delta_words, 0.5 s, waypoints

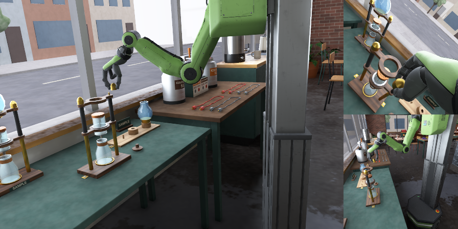R -273 220 1272, 0 100 0, -95 0 30, 19, tips 15 29 124, 24 63 125, 6 63 125, -10 43 56. Base. Camera 595, -2 28 96, 100 7 0

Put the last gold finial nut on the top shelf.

R left 1 up 1 near 2 tipaway 0 close 15t501514496i499493497m501493497r500500500 B500500457
